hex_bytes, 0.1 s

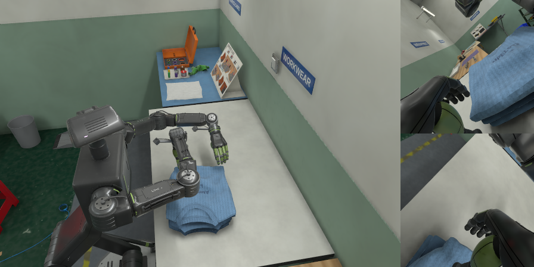R -135 1066 1136, 8 96 -27, -8 28 96, 62, tips 15 8 124, 21 85 125, 4 86 126, -12 86 121, -28 88 109. L 68 1071 1157, 13 90 -43, -14 44 89, 63, tips 15 -8 124, 21 -85 125, 4 -85 125, -12 -86 122, -27 -88 110. Base. Camera 1173, -1 61 79, 100 2 0

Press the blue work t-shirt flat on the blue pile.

8007FF7AC7927F28065A28008008008008008008008008008008008008008008007FD7EA7A07A6808805597800800800800800800800800800800800800800800800800800800
